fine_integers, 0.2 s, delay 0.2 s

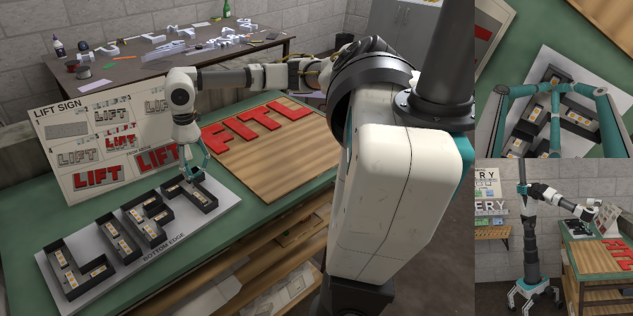R 460 -344 898, -1 0 -100, -84 55 1, 4, tips 0 -11 198, 6 6 198, -4 6 197. Base. Camera 98 352 1549, 23 -76 -60, -96 -27 -3
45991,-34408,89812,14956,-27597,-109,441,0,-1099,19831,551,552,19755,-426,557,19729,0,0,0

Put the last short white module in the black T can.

45962,-34488,90329,15022,-27577,-106,1481,0,-1427,19955,1041,580,19959,-1270,684,19938,4,1,-3
